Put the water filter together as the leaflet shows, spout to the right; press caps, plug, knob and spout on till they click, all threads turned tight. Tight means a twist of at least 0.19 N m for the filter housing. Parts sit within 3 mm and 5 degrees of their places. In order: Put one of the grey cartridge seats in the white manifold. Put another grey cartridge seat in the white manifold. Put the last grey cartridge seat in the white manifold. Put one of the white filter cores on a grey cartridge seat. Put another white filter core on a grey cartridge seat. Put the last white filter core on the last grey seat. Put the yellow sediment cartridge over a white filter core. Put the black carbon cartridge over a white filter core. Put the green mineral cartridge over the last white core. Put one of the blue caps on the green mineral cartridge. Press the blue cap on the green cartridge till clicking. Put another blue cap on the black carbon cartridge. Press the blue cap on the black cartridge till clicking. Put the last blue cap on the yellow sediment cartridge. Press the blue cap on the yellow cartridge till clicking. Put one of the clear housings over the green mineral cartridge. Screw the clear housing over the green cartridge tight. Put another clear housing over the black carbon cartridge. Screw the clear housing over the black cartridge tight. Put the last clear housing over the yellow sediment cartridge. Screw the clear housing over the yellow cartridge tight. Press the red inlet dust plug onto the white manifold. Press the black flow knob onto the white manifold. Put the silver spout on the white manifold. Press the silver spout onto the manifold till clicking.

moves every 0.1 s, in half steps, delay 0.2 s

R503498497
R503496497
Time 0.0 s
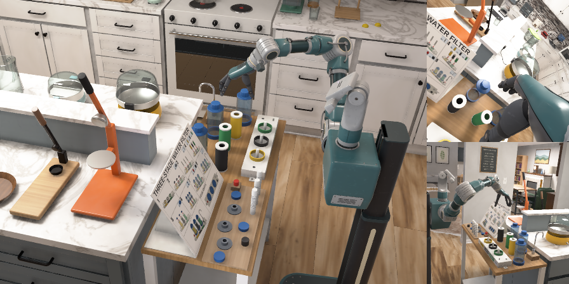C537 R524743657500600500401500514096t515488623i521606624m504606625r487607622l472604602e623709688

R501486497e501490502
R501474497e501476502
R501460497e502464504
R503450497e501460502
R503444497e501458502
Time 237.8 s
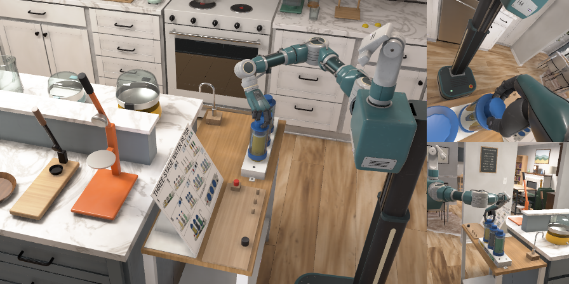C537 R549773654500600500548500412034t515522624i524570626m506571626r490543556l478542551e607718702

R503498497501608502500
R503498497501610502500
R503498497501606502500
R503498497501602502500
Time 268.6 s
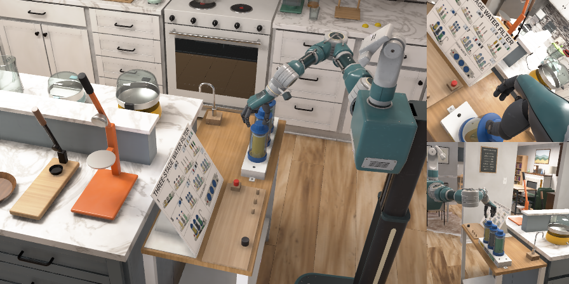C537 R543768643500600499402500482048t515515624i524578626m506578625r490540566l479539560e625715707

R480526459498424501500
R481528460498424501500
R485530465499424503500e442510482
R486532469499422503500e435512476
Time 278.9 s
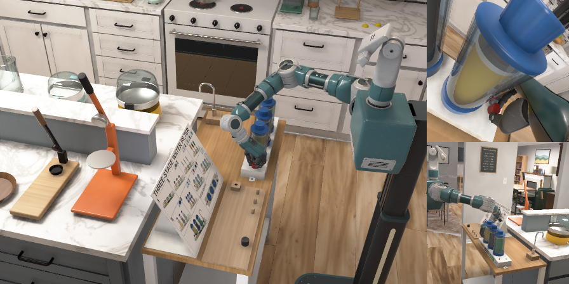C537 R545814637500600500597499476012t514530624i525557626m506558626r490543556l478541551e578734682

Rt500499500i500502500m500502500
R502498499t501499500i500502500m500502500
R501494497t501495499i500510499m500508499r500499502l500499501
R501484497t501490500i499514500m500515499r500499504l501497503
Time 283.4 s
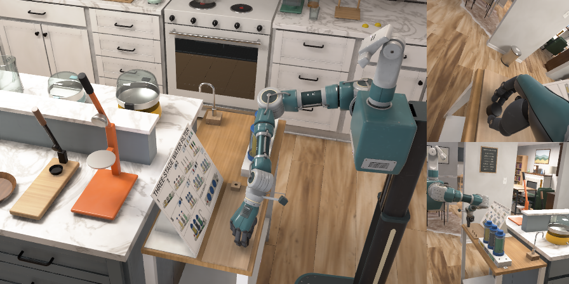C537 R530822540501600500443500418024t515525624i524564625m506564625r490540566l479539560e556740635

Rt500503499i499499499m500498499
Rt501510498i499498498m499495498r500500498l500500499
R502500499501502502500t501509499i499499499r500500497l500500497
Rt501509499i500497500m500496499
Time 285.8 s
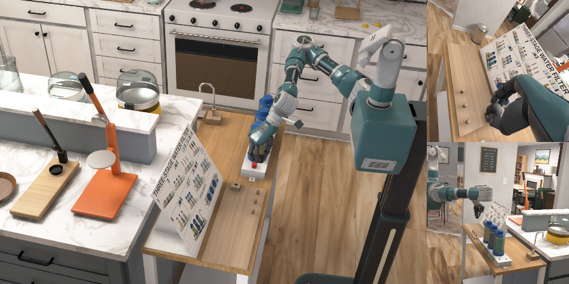C537 R546777605499600499414499448019t515527624i524560625m506562625r490542556l478541551e594712695

R522450600502518499500
R526460604502518499500
R526470609502518499500
R526480609500518500500
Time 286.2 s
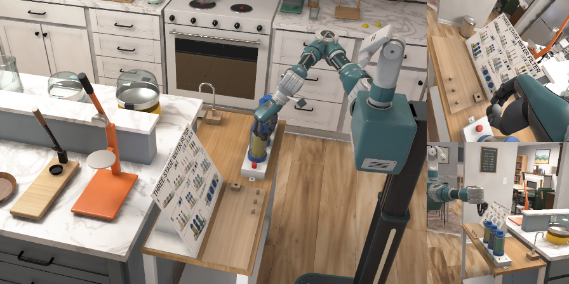C537 R551766625499600499409499460018t515527624i524558625m506563625r490542556l478541551e618712705

R526488609500518500500
R526494611502518499500t500512497i499497499m500492497r500501499
R526496611502518499500t500510498i499499500m500493498
R526498611502518499500
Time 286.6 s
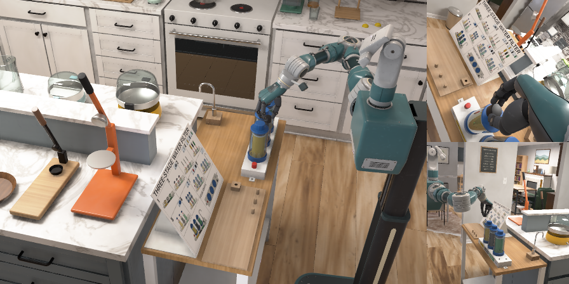C537 R556761648499600499404499471018t515527624i524558625m506563625r490542556l478541551e642721708

R526498611502518499500m500493497e574540481
R527498612502518499500i500497499m500492497
R526498611500518500500
R526500611502518499500
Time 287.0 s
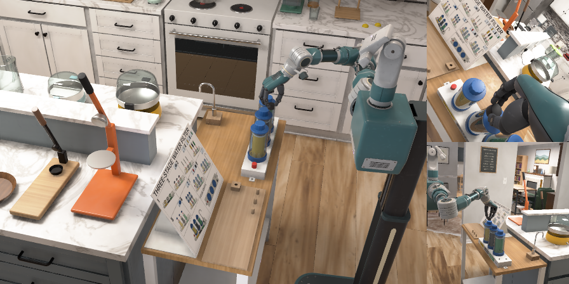C537 R561761671500600499401500483019t515527624i523559625m506563626r490543556l478541551e660728705

R526498611502518499500e537520484
R526498611502518499500e527520486
R525504611500520500500e521518489
R526516609502522499500e518512490
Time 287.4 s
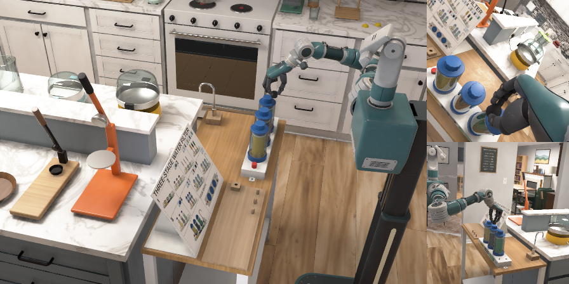C537 R567761693500600499400500496019t515527624i524559625m506563626r490543556l478541551e669733702

R522538595502522499500
R517568573503522501500t500512497i499497499m500491496
R512594547503522501500t500514497i499496499m500490496
R507608521502522499500t500515496e516508491
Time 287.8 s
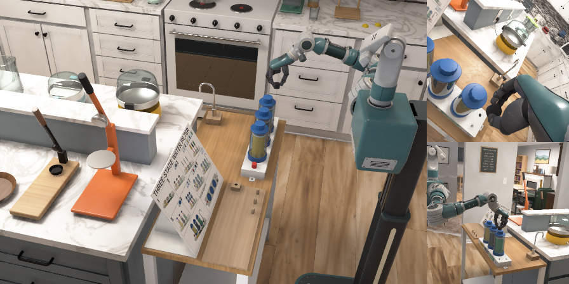C537 R572766717500600499401500512019t515527624i524559625m506563626r490543556l478541551e674736699

R502614504500520500500e508510494
R498616496501518502500e499508498
R501612497501516502500t500514496e496500502
R500598496501512502500e487500506
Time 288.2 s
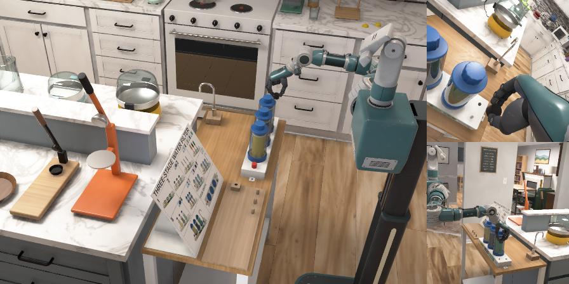C537 R573785722500600499403500525018t515527624i524559625m507563626r490543556l478541551e676737698

R500576496
R500552496502504499500
R500528496e486490508
R500512496t499510497i499498499m499492496e493490505
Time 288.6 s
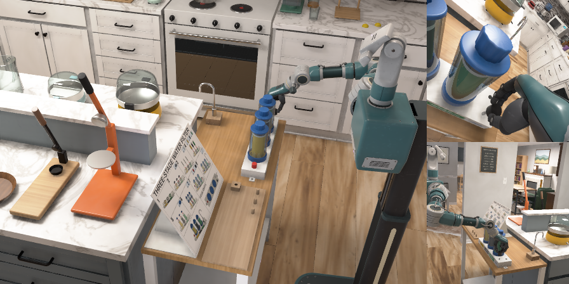C537 R573805722500600499406500533018t515527624i524559625m507563626r490543556l478541551e674737699

hold
Rt499510498
Ri500499500m500492497
hold
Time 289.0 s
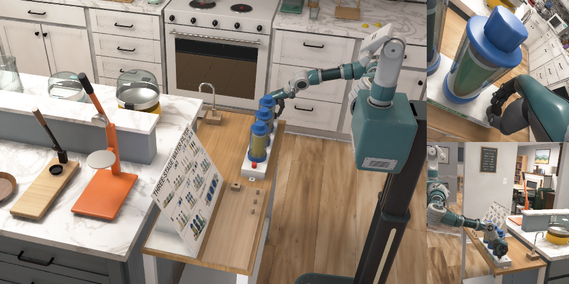C537 R573809722500600500406500534019t515527624i524559625m506563625r490543556l478541551e673736699

hold
R498498496
R497498497
hold
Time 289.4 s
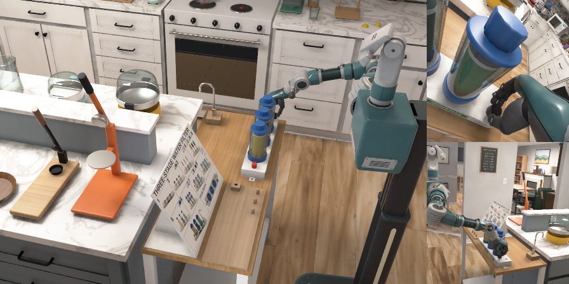C537 R573809722500600500406500534019t515527625i524559625m506563625r490543556l478541551e673736699

hold
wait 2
R500502496
R499508494e493490505
R499510494e490486507
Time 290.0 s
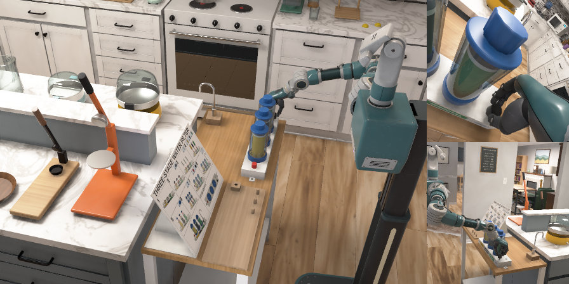C537 R572809722500600500406500534019t515527625i524559625m506563625r490543556l478541551e672736700

R500508496e492486506
R499504498e492484506
R501506497e492484506
R499506498e493486505
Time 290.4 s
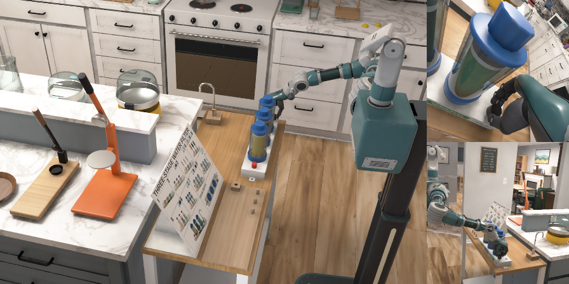C537 R572811721500600500406500534019t515527625i524559625m506563625r490543556l478541551e671734701

R501508497e493486505
R500506496e493486505
R498506496e489490505
R498506496e489492505
